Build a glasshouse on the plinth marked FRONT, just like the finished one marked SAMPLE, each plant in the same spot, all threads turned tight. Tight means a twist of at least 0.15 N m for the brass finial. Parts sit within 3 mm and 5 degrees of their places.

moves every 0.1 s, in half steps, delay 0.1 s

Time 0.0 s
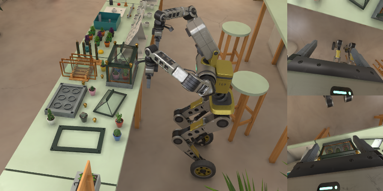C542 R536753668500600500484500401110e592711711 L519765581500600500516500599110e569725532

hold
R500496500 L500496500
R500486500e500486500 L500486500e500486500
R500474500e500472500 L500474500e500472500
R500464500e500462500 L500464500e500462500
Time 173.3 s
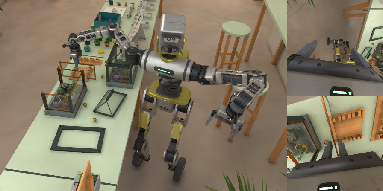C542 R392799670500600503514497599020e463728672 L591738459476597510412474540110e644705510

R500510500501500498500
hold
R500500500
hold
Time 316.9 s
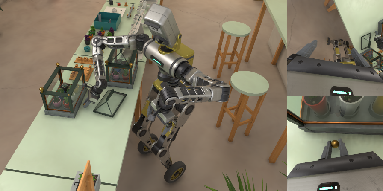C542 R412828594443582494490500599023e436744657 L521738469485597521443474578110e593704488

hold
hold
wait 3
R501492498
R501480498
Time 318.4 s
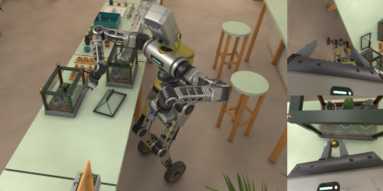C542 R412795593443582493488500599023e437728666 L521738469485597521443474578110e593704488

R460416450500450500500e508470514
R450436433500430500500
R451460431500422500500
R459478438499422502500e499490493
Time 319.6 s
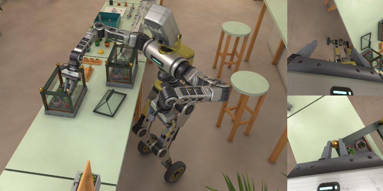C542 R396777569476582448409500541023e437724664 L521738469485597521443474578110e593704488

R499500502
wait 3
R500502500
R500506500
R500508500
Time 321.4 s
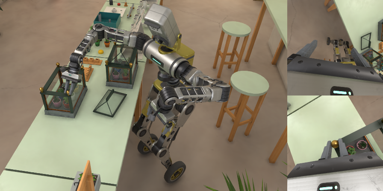C542 R396781569476582448409500541023e437726664 L521738469485597521443474578110e593704488

hold
R500500500500500500510
hold
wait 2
R500502500503500499500
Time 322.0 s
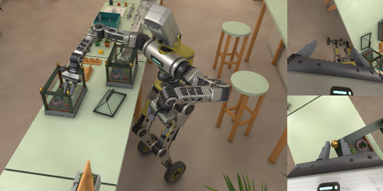C542 R396781569476582448409500541033e437726664 L521738469485597521443474578110e593704488

R500504500506500497500
R500506500512500495500
R502506501521500491500
R501504503527500488500
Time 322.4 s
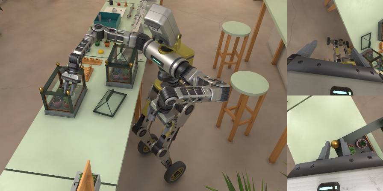C542 R396782569479586453409500541033e436725661 L521738470485597521443474578110e593704488

R501504503531500485500
R501504503534500485500
R501502503533500486500
R503500504533500486500
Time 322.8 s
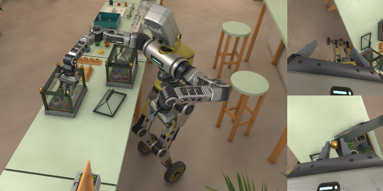C542 R396783570489596475409500541033e435722649 L521738469485597521443474578110e593704488

R503502504531500485500
R503502504527500488500
R501502503520500493500
R502500501512500495500
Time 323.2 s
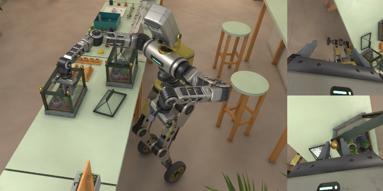C542 R396783571498600497409500541033e435721635 L521738469485597521443474578110e593704488

hold
hold
R499500502500500500482
hold
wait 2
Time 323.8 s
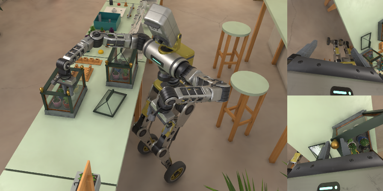C542 R397783571500600500409500541033e436721631 L521738469485597521443474578110e593704488

hold
hold
hold
hold
R500500500500546500500
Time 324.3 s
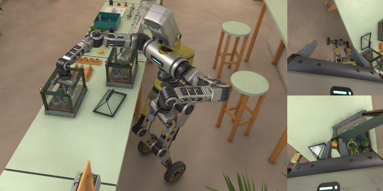C542 R397783571500600500409500541023e436721631 L521738469485597521443474578110e593704488

R500500500500592500500
R498500499500608500500
R498500499500608500500e503488495
R500500500499608502500
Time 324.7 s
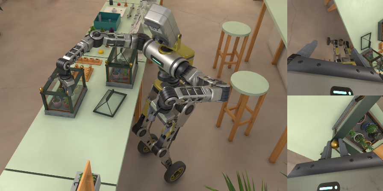C542 R397783571500600500443500582023e436721631 L521738469485597521443474578110e593704488

R500500500499608502500
R500500500500608500500
R500500500500610500500
R500500500500610500500
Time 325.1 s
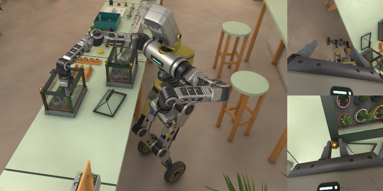C542 R397783571500600500521500598023e436719631 L521738469485597521443474578110e593704488

R500500500500608500500
R499500502500608500500
R499500502500608500500
R499500502500610500500e505486496
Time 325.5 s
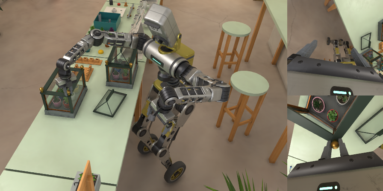C542 R397783571500600500586500551023e437718630 L521738469485597521443474578110e593704488

R499500502500602500500
R501500503500562500500
R502500501500522500510
hold
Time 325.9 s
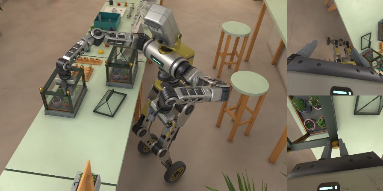C542 R396783571500600500599500486023e437716629 L521738469485597521443474578110e593704488

hold
R500500500
hold
hold
R500500500500456500500
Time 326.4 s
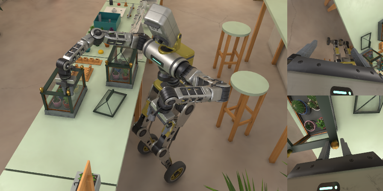C542 R397783571500600500599500484033e437716629 L521738469485597521443474578110e593704488

R500500500500412500500
R500500500500396500500
R500500500500394500500
R500500500500394500500
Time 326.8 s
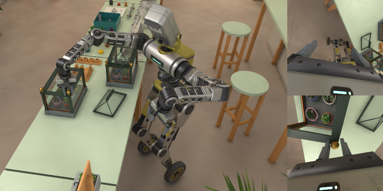C542 R397783571500600500594500535033e437717630 L521738469485597521443474578110e593704488

R500500500500394500500
R500500500500394500500
R500500500500394500500
R500500500500396500500
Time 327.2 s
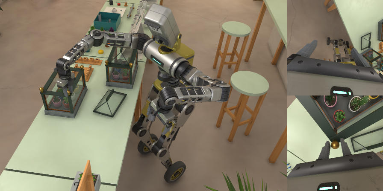C542 R397783571500600500539500592033e436719630 L521738469485597521443474578110e593704488

R500500500500396500500
R500500500500394500500
R500500500500394500500e500500500
R500500500500394500500
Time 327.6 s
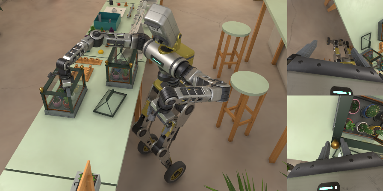C542 R397783571500600500462500592033e436721631 L521738469485597521443474578110e593704488

R500500500500394500500
R500500500500396500500
R500500500500396500500
R500500500500394500500
